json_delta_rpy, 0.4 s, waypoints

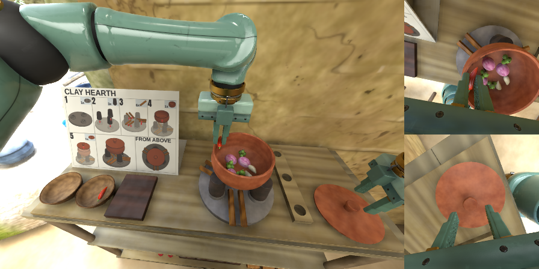R 398 -414 903, 1 1 -100, -96 27 -1, 48. L 472 -18 1023, -1 2 -100, -1 -100 -2, 10. Base. Head 5 41. Camera 193 6 1281, 75 6 -66, 8 -100 0

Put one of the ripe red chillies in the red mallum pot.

{"right": {"position": {"x": 0.0, "y": 0.2, "z": 0.0}, "rotation": {"roll": 0.1, "pitch": 0.0, "yaw": 0.0}}, "left": {"position": {"x": 7.8, "y": -32.5, "z": -58.8}, "rotation": {"roll": -0.5, "pitch": -0.6, "yaw": 0.0}, "grip": 0.23}}
